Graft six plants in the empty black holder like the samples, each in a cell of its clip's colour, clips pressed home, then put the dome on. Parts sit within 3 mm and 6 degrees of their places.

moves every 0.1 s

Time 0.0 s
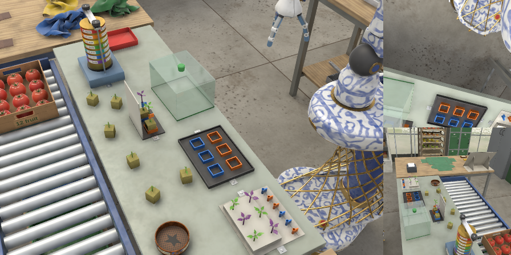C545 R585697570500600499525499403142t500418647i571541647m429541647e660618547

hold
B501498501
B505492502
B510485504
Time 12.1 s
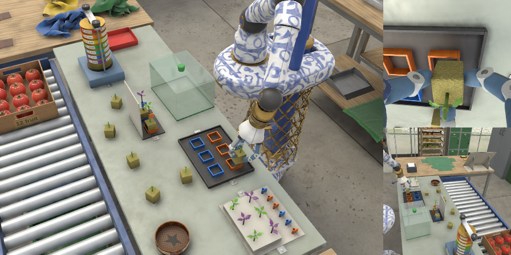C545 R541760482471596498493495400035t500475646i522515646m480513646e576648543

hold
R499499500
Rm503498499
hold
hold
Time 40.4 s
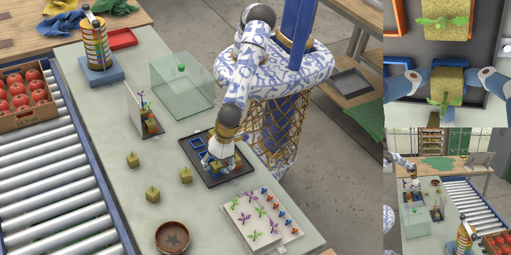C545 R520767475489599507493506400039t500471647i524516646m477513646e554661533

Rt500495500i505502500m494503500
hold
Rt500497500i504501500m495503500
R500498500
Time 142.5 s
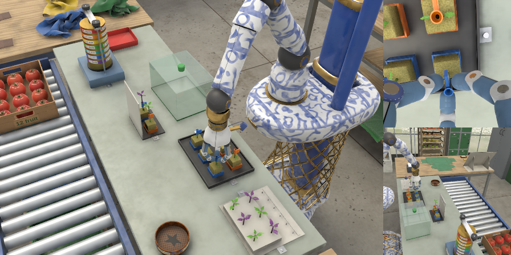C545 R521756475502600500481500402012t500487646i513507645m488507646e552632517

R500484500t500498501
R500481501t500498501
R500483500m499500500
R500490500t500499500m499500500
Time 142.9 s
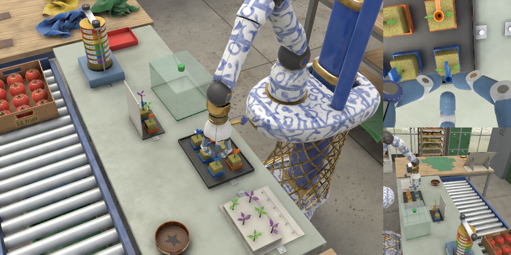C545 R521749475502600500481500402015t500484647i514508646m487508646e555629520

hold
hold
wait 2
Rt500499501i501501501m499500501
Rt500489504i510506504m490505504
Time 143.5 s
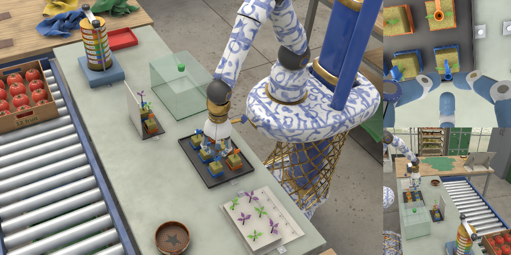C545 R521748475502600500481500402018t500483647i514508647m485509647e555629520

Rt500467506i529517506m471516506
Rt500451502i546526502m454526502
Rt500447496i546527497m454527497
Ri532518494m468519494
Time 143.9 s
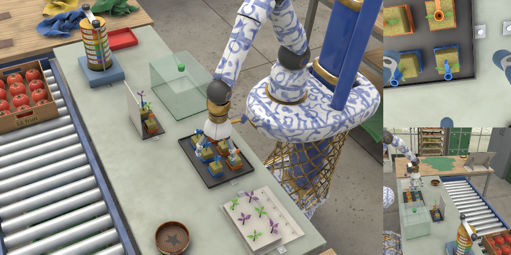C545 R521748475502600500481500402127t500427650i561535650m439535651e555629520

hold
Rt500495498
hold
R502498497500501500500t500507499i498499499m502499499
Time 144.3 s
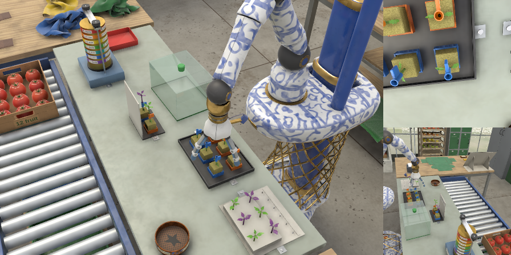C545 R521748475502600500481500402142t500418647i571540647m429541647e555629520

R510493485500506500500t500513500i493496500m508496500
R518488472500511500500t500513500i490495500m510494500
R524489463500513500500t500509500i490495500m509495500
R526494460500513500500t500506500i491495500m509495500
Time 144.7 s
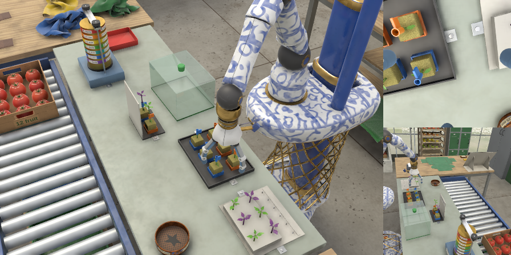C545 R529744463502600500466501406120t500433647i559534647m441534647e559629516

R527497458500513500500t500504500i491495500m509495500
R527499458500514501500t500504500i491494500m509495500
R527501459500514501500t500505500i491494500m509495500
R527503459499513500500t500507500i491494500m509495500
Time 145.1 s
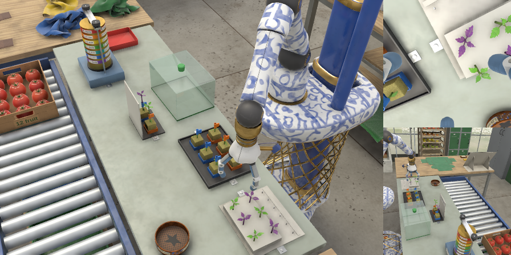C545 R540744445501600500447501415099t500439647i548528647m451528647e563632506

R526505459499513500500t500508500i491495500m509495500
R526507459499513501500t500508499i490495498m509494499
R526510459500513501500t500508499i490494494m510494495
R526512460500514500500t500508500i490494490m510494491
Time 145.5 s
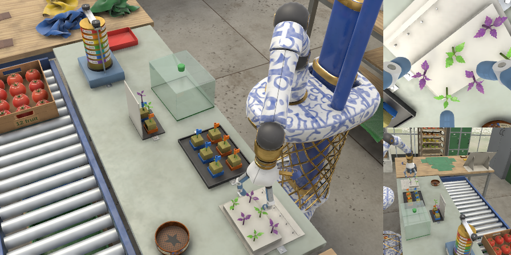C545 R551747427500600501432501427073t500450646i536521643m463521644e567639494

R525516462499514500500t500508500i490494488m511494488
R523520465499513500500t500511494i496498494m504498494
R518525473499513501500t500512489i497498495m504498494
R512526481499512501500t500511488
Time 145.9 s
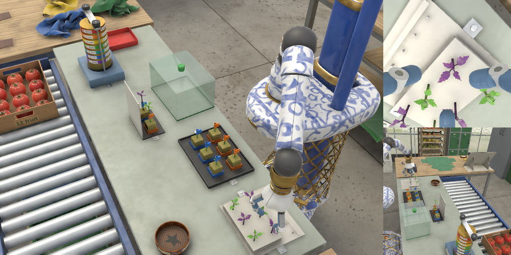C545 R559757413500600501419500442052t500464638i528516634m472517634e572650481

R506517491499507500500t500509496i494497496m506497496
Rt500511500i485492492m514492491
Rt500497502i501501500m499500500
Rt500497496
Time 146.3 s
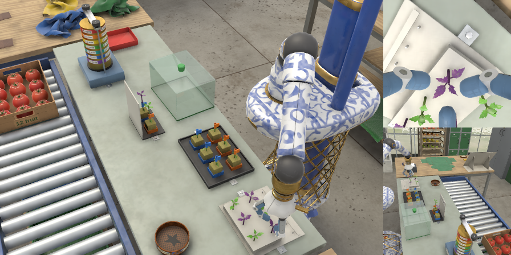C545 R560759412500600500416500445038t500470637i522513630m478513630e573653479

Rt500496496
hold
R499499501
hold
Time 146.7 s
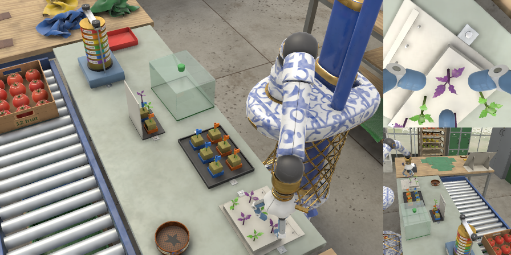C545 R560759412500600500416500445048t500468633i528516632m473516632e573653479

hold
R500501500
R498509500
R496518500
R497522500
